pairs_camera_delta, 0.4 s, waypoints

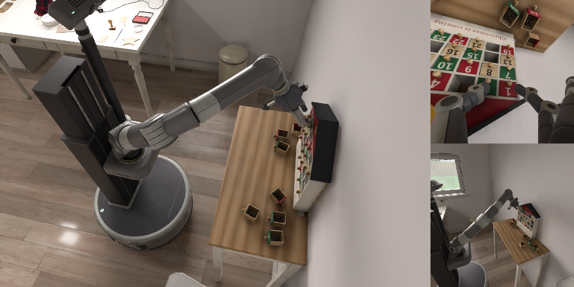R 340 -108 1042, 64 45 62, 1 -82 58, 50, tips 0 -38 175, 30 124 157, 0 36 178, -30 123 158. Base. Camera 1050, -1 -58 -81

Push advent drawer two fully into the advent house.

position x=-18 y=+5 z=+2 rotation rx=-0.1 ry=+0.2 rz=-0.1 grip=+1 thumb thumb_x=+0 thumb_y=-1 thumb_z=+1 index index_x=+0 index_y=+0 index_z=+0 middle middle_x=+0 middle_y=+0 middle_z=+0 ring ring_x=+0 ring_y=+2 ring_z=-2 | base forward=+0 left=+0 turn_left=+0.0
